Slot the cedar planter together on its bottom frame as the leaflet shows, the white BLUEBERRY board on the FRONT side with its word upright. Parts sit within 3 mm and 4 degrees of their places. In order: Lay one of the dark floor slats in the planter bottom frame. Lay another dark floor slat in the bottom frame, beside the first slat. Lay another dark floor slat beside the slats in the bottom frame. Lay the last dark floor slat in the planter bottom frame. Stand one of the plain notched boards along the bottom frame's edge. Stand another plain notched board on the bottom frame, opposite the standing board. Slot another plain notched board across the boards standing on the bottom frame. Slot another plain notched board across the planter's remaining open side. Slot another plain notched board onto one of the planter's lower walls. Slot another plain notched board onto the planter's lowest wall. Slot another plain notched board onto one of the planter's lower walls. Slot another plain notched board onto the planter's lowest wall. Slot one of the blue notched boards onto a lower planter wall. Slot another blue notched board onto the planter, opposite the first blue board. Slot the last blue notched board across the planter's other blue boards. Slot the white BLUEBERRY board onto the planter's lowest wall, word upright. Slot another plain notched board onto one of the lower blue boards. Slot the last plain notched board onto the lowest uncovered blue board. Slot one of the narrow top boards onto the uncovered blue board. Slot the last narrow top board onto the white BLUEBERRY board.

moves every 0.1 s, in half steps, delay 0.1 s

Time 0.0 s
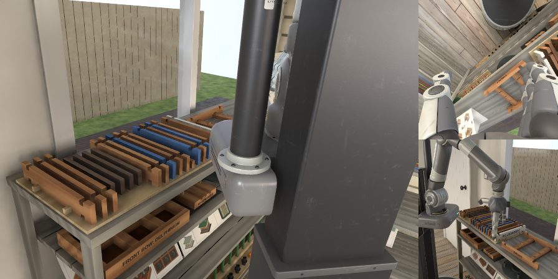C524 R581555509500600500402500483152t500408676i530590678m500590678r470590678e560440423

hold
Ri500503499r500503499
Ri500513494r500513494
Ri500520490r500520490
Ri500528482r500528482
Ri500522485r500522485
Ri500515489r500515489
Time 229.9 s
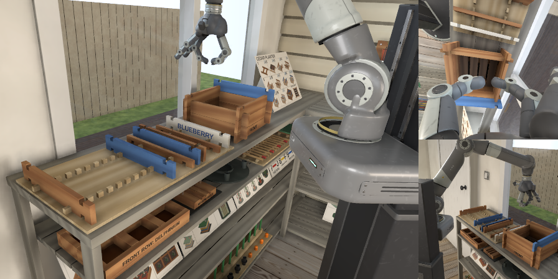C524 R503546533499600504412497548011t500482658i530624657m500516660r470624657e540454442

R452524444498558502500
R453528446500558500500e468506457
R456528445500558500500e466510457
R453530446500556502500e467512459
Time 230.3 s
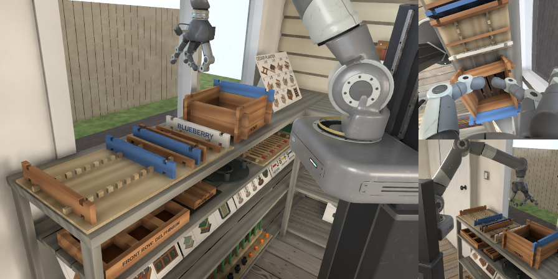C524 R492552520500600503443497582011t500482658i530624657m500516660r470624657e534455433

R455532449500556502500
R455534447500558502500
R455534447502558500500
R457536449502558500500
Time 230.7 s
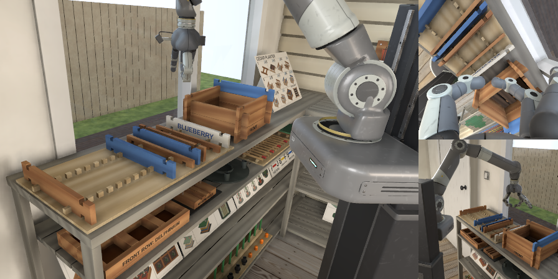C524 R482559509500600504484497599011t500482658i530624657m500516660r470624657e526458424

R457540451502558502500
R458542451500558502500
R459544449500556500500
R457548449502552500500
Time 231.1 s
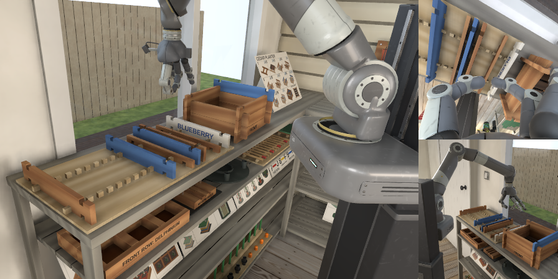C524 R473568497502600504529496596011t500482658i530624657m500516660r470624657e518464414

R455552449502544500500
R458556451500530500500
R465552459500516502500
R475544469500506502500e480528478
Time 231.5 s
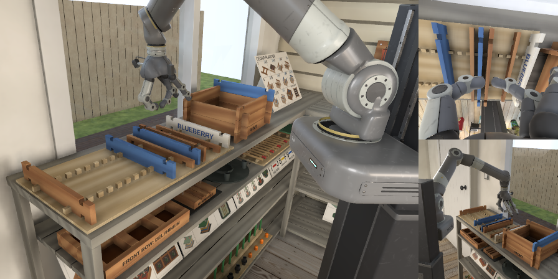C524 R463580486503600504556495583011t500482658i530624657m500516660r470624657e509473406

R485536481
R493530493500500500500
R498520500
hold
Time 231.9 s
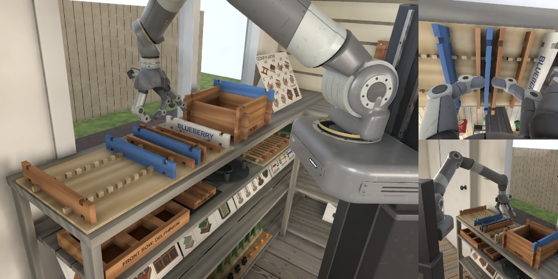C524 R460587483503600504557495582011t500482658i530624657m500516660r470624657e505479403

hold
hold
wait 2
R514510490
R528520481
